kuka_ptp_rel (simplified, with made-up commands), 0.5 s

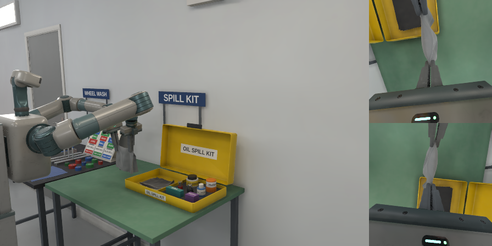R joints 116 33 -114 105 -72 59 -24, 622 -96 242, 13 26 -96, 99 -4 12, 3. L joints 105 23 -100 100 96 -78 -14, 622 45 225, 13 -8 -99, -99 -2 -13, 4. Torso joints 737. Base. Camera -503 -1559 697, 73 66 -16, 67 -74 -1

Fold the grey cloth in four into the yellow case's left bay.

R: PTP_REL {A1 -2.40, A2 4.31, A3 0.02, A4 -9.75, A5 -0.26, A6 1.15, A7 -12.53}
R: GRIP(0.0)
L: PTP_REL {A1 -1.69, A2 -11.53, A3 -0.30, A4 -17.05, A5 -2.16, A6 1.48, A7 -4.40}
L: GRIP(0.0)
